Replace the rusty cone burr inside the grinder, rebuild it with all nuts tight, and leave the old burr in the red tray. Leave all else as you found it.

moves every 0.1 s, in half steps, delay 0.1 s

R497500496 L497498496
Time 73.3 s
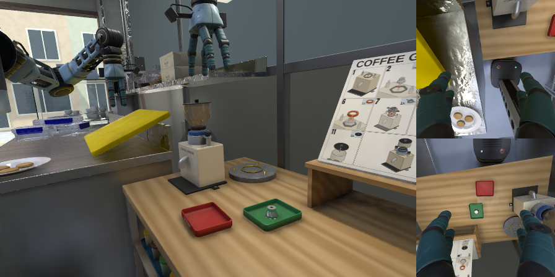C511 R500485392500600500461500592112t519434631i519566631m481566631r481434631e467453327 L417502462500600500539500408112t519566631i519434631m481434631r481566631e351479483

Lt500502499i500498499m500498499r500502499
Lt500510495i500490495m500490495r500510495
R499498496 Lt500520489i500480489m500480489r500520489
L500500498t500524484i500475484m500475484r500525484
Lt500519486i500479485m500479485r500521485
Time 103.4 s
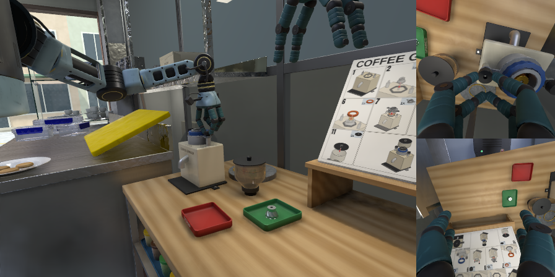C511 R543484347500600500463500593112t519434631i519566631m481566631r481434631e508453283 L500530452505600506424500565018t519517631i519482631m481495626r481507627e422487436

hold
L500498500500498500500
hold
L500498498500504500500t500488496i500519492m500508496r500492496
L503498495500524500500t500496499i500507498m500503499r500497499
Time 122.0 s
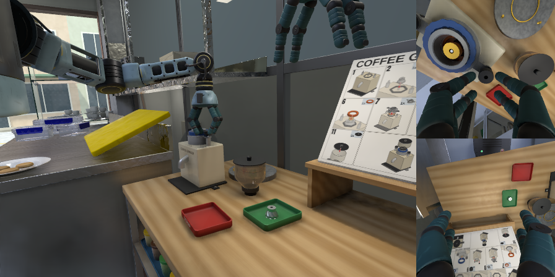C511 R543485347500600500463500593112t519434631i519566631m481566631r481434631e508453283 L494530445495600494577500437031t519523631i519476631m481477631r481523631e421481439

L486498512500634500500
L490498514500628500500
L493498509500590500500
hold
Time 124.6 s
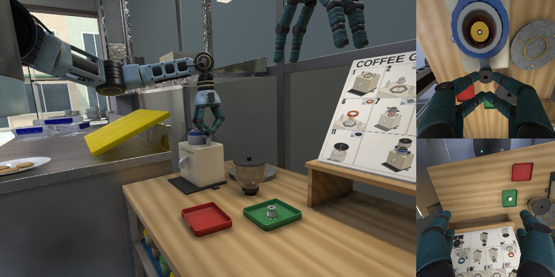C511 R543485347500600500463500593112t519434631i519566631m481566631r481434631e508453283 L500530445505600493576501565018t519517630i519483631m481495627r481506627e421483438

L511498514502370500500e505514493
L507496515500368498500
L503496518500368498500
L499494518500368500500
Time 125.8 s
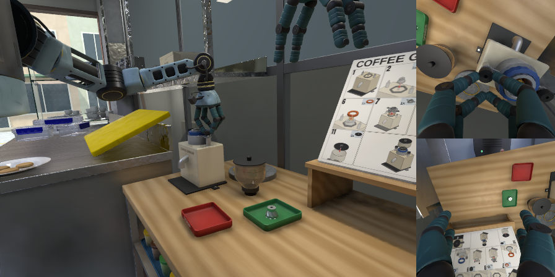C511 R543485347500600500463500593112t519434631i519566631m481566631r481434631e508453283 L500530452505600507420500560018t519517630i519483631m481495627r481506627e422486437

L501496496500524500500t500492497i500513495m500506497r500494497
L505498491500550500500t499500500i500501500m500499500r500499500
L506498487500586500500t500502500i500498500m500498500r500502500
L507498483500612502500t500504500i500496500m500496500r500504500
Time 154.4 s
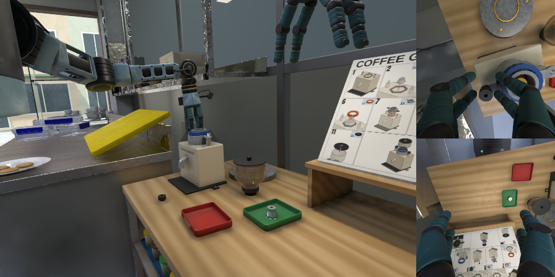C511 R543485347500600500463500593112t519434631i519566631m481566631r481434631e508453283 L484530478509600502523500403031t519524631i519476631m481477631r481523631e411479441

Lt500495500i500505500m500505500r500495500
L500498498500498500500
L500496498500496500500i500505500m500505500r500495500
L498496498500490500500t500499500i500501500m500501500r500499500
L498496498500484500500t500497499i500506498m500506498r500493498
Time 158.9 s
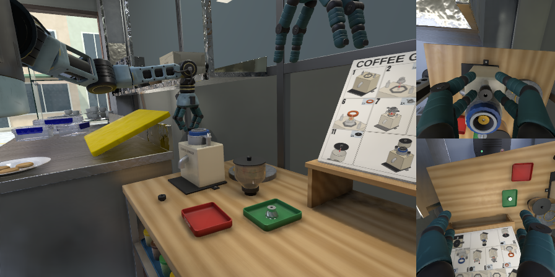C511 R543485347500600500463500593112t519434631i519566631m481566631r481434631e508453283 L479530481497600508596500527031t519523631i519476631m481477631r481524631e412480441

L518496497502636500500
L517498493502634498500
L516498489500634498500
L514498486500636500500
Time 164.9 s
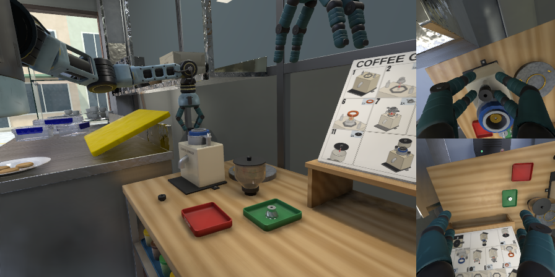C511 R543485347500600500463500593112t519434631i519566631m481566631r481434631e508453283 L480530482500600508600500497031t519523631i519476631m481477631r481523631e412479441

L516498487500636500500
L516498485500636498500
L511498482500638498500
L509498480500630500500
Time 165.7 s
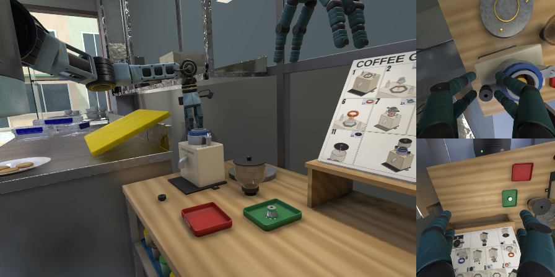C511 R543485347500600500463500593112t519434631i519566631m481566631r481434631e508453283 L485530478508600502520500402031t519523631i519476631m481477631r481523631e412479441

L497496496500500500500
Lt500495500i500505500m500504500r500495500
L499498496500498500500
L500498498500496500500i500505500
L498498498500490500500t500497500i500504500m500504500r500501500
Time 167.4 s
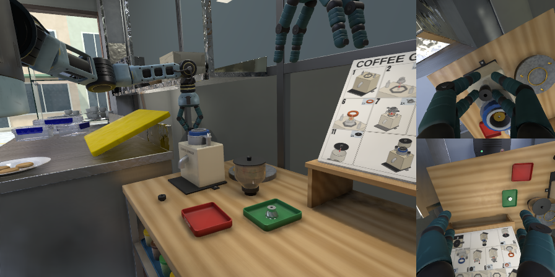C511 R543485347500600500463500593112t519434631i519566631m481566631r481434631e508453283 L478530481497600508593500536016t519517631i519484631m481481632r481519632e412480441

L481498485500364500500r500495498
L487500482500364500500m500505499
L489500480500364502500m500505498
L492498479500364500500r500494498
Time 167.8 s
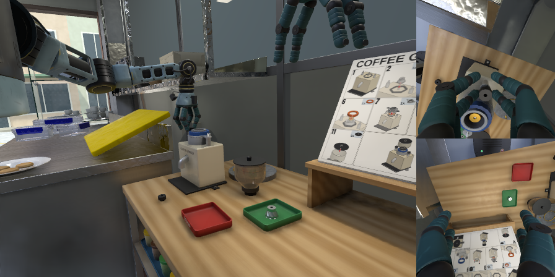C511 R543485347500600500463500593112t519434631i519566631m481566631r481434631e508453283 L476530479493600504547499588017t519517631i519484631m481481632r481518632e412481441

L496498476500364500500m500506498e513514496
L502498477500364500500m500506498r500494498e513518492
L505498479498364500500
L509498480498364500500m500507498r500494498
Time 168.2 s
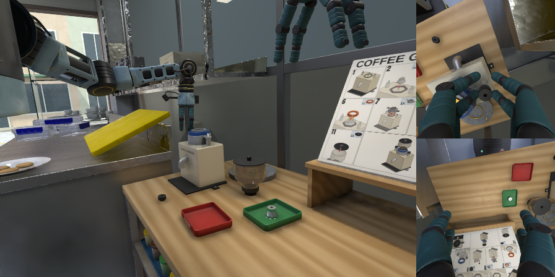C511 R543485347500600500463500593112t519434631i519566631m481566631r481434631e508453283 L476530475492600497457500590017t519517631i519484631m481481632r481518632e413483440

L511498482500372500500m500507497
L510498488500410500500m500508497r500493498
L505498493500454500500
Lr500492497
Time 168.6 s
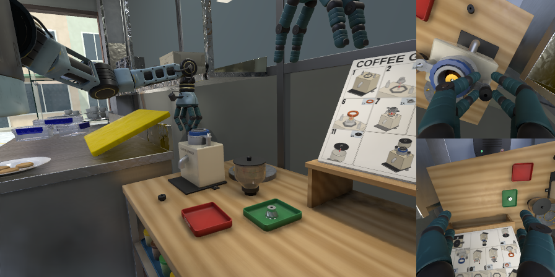C511 R543485347500600500463500593112t519434631i519566631m481566631r481434631e508453283 L478530473495600493415500552017t519517631i519484631m481482631r481518632e414485440

Lm500508497
hold
L498498498500504498500t500506500i500494501m500502498r500498498
L494498499500522498500t500507500i500493500m500500498r500499498
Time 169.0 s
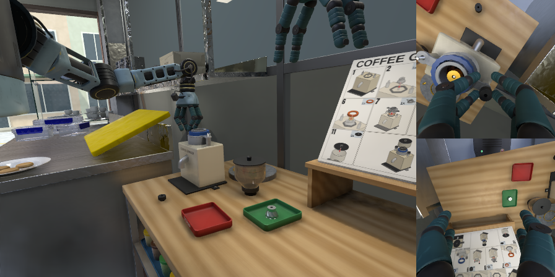C511 R543485347500600500463500593112t519434631i519566631m481566631r481434631e508453283 L478530473496600493414500551021t519519631i519482631m481481631r481519631e414485440

L492498501500548500500m500500498r500500498
L489498506502586500500i500494500m500500499r500501499
L489496510502614500500i500497500m500499499r500502499
L490496514500632500500i500499500m500498500r500502500
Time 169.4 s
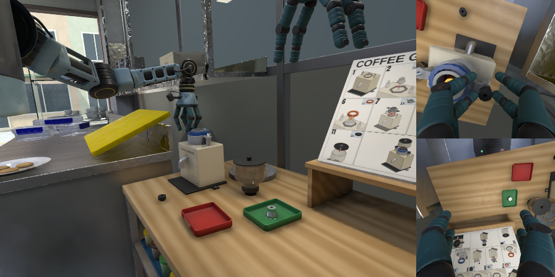C511 R544485347500600500463500593112t519434631i519566631m481566631r481434631e508453283 L476530475493600496451500587031t519523631i519476631m481480630r481520630e413483440

L492496515500636500500r500503500
L495498517500638500500m500498501r500502501
L499498518502638500500m500498501r500502501
L505498517502640500500m500498501r500502501
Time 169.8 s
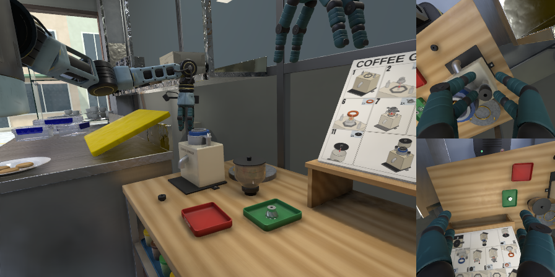C511 R543485347500600500463500593112t519434631i519566631m481566631r481434631e508453283 L476530478492600501522500597031t519524631i519476631m481478630r481523630e412481441

L509498515502640500500r500501501
L512498510500640500500
L515498508500638500500
L517498505502638500500
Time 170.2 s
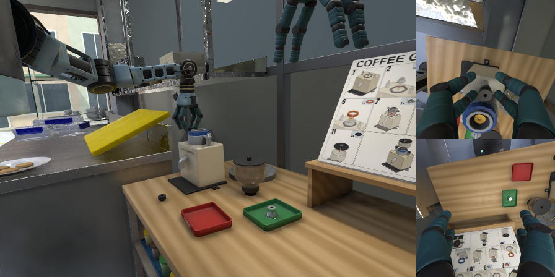C511 R543485347500600500463500593112t519434631i519566631m481566631r481434631e508453283 L478530481496600507588501548031t519524631i519476631m481477631r481524631e412480441

L518496501502638500500
L518496497502640500500
L519498493500640500500
L516498489500638500500
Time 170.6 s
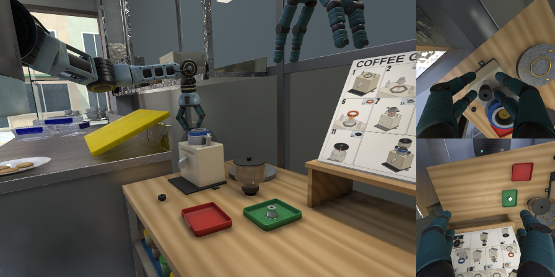C511 R543485347500600500463500593112t519434631i519566631m481566631r481434631e508453283 L482530481503600508590501456031t519524631i519476631m481477631r481524631e412479441

L516498485500638498500
L511498482500638498500
L507498481500632498500
L503498483500592500500
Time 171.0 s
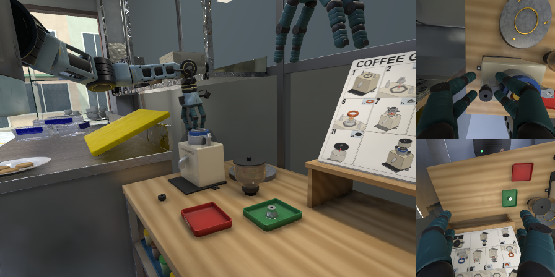C511 R543485347500600500463500593112t519434631i519566631m481566631r481434631e508453283 L484530479508600503538500407031t519524631i519476631m481477631r481524631e412479441

L500496490500548500500
hold
hold
hold
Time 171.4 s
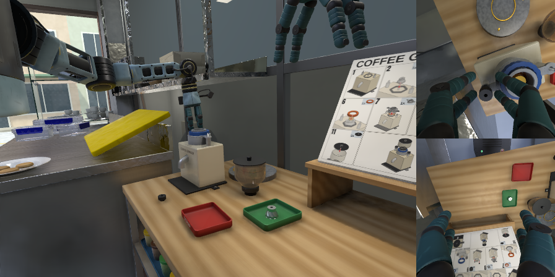C511 R543485347500600500463500593112t519434631i519566631m481566631r481434631e508453283 L485530478508600501518500402031t519524631i519476631m481477631r481524631e412479441

L498498498500496500500t500494500i500505500m500504500r500495500
L498498498500494500500
L498498498500490500500t500494500i500505500r500495500
L498498498500484500500i500504500m500504500r500496500
L498498502500468500500t500496498i500505498m500505499r500494498
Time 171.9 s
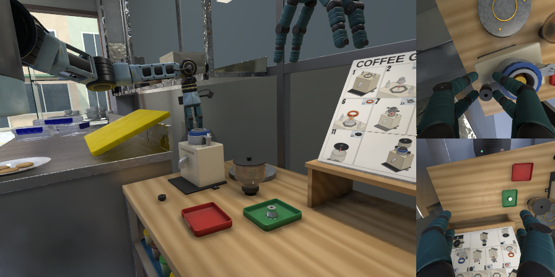C511 R543485347500600500463500593112t519434631i519566631m481566631r481434631e508453283 L484530478508600502522500402020t519518631i519481631m481481631r481520631e412479441

L497498505500446500500t500492496i500513495m500512495r500486494
L493498509500414500500t500501500i500501500m500502500r500497500
L487498510502386500500
L484498511502370500500t500505502m500502501
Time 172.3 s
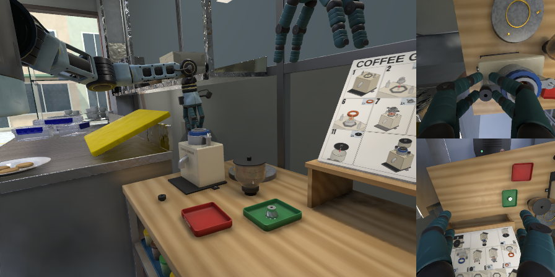C511 R543485347500600500463500593112t519434631i519566631m481566631r481434631e508453283 L484530480506600505564500423012t519515630i519486630m481481631r481519631e412479441

L481498509502364500500r500496500
L481500505500362500500m500503500r500496499
L480500501500362500500m500503500r500495499
L479500497500362500500m500504499
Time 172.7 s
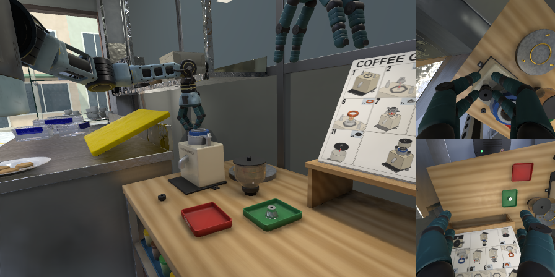C511 R543485347500600500463500593112t519434631i519566631m481566631r481434631e508453283 L481530481501600508599500485017t519517631i519484631m481481632r481519632e412479441

L479500493500364500500r500495498
L480500489500364500500m500505499
L481500485500362502500m500505499r500495498
L485500482500362502500m500506498r500494498
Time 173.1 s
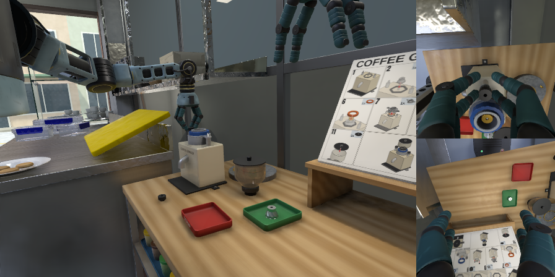C511 R543485347500600500463500593112t519434631i519566631m481566631r481434631e508453283 L477530481496600506578500562017t519517631i519484631m481481632r481518631e412480441

L489498480500362502500
L492498477500362500500
L496498476500362500500m500507498
L500496478500362500500r500493498e513518494
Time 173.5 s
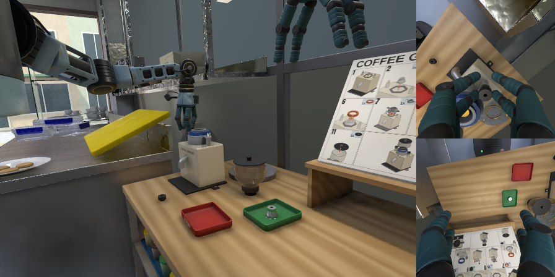C511 R543485347500600500463500593112t519434631i519566631m481566631r481434631e508453283 L476530477492600500495500600017t519517631i519484631m481481632r481518631e412481441

L505496479500362500500e515518493
L509496480500362500500m500508498
L511496482500370500500
L508496487498410500500r500493498
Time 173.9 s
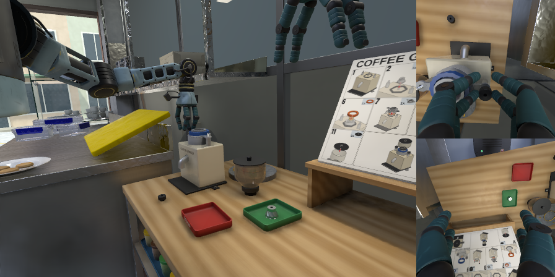C511 R543485347500600500463500593112t519434631i519566631m481566631r481434631e508453283 L477529474495600494423500564017t519517631i519484631m481481632r481518631e413484440

L503496491498454500500m500509497
Lr500492498
hold
Lm500509497
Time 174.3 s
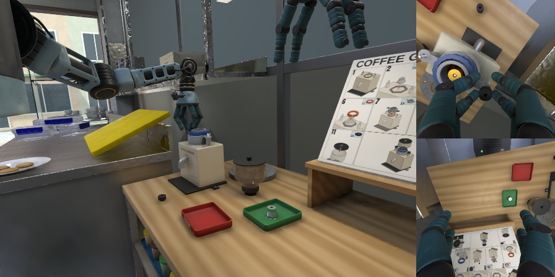C511 R543485347500600500463500593112t519434631i519566631m481566631r481434631e508453283 L478529473496600492412500547017t519517631i519484631m481482631r481518631e414485440

hold
Lm500510497r500491497
L498490498502502500500
L497478496502508500500r500490497
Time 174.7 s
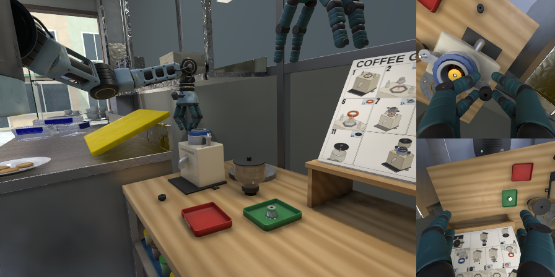C511 R543485347500600500463500593112t519434631i519566631m481566631r481434631e508453283 L478529473496600492412500548017t519517631i519484631m481482631r481518632e413484440

L486472486502522498500
L462476466502546498500m500510497
L434494444501570496500r500489497
L406520424502588498500
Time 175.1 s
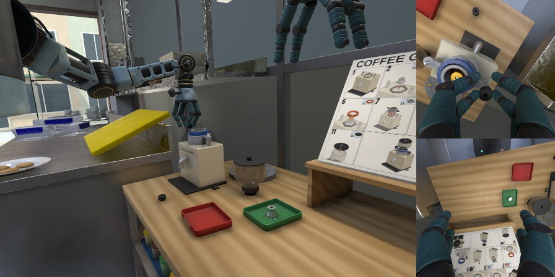C511 R544485347500600500463500593112t519434631i519566631m481566631r481434631e508453283 L473525469496600495425500567017t519517631i519484631m481482631r481518632e405483441

L395550414500598498500
L394578412500600500500m500511496r500489496
L403600417498598502500
L413618425498594502500
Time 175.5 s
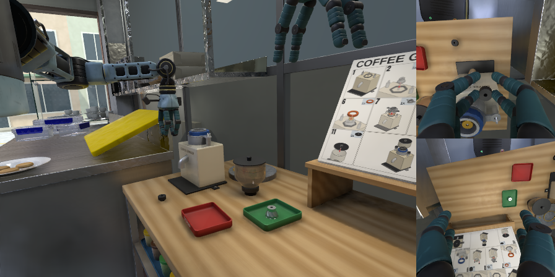C511 R543484347500600500463500593112t519434631i519566631m481566631r481434631e508453283 L457535456495600500468499595017t519517631i519484631m481482631r481518632e383471442

L426630435498594502500m500512496r500489496
L436638446499598504500r500488496
L451636459499594504500
L467624471499586504500
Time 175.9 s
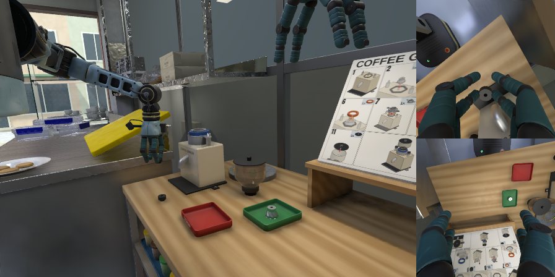C511 R543485347500600500463500593112t519434631i519566631m481566631r481434631e508453283 L445558446494600503525499597017t519517631i519484631m481482631r481518632e381469441

L481600483500566502500r500488495
L492570491500542502500
L497542496m500513495
L499518496502506500500r500487495
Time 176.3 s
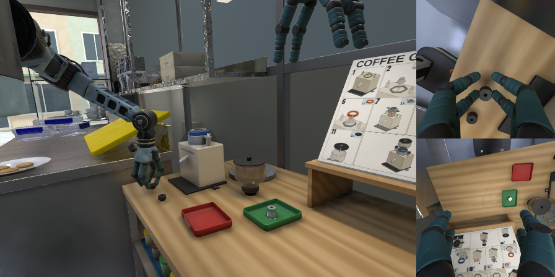C511 R543485347500600500463500593112t519434631i519566631m481566631r481434631e508453283 L442576443493600504560501580017t519517631i519484631m481482631r481518631e382478440

L497506496
hold
hold
hold
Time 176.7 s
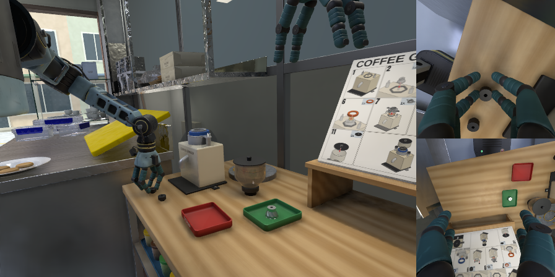C511 R543485347500600500463500593112t519434631i519566631m481566631r481434631e508453283 L442577443493600505560500580017t519517631i519484631m481482631r481518631e382479440

Lr500486495
hold
Lm500514495
Lt500511500i500488500m500501497r500498497
Lt500523500i500476500m500486499r500513499
Lt500533500i500466500m500469500r500530500
L500498498t500527500i500471500m500463500r500536500
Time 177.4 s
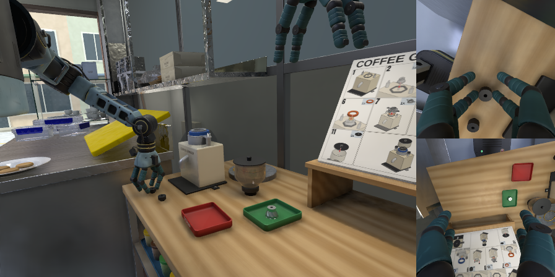C511 R543485347500600500463500593112t519434631i519566631m481566631r481434631e508453283 L442577443493600505560500580067t519543632i519460632m481466631r481534631e382479440

Lm500473500r500527500
Lm500486499
Lm500496500r500505500
Lt500501500
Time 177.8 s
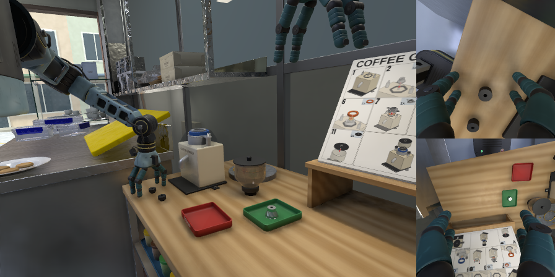C511 R543485347500600500463500593112t519434631i519566631m481566631r481434631e508453283 L442577443493600505560500580091t519554631i519447631m481446631r481554631e382479440

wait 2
L498488498
L498470498
L500438498500502500500
L502400498498506498500
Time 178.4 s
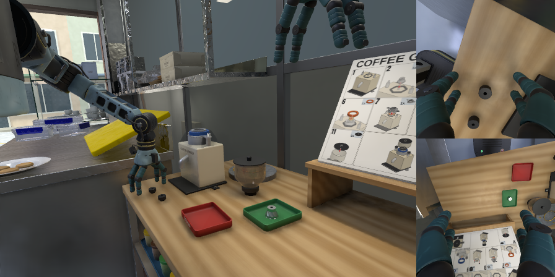C511 R543485347500600500463500593112t519434631i519566631m481566631r481434631e508453283 L442572443493600505560500580091t519554631i519446631m481446631r481554631e381475441

L504370501498510498500
L509350503498512498500
L515344504496514499500
L523342506496516499500e478444487
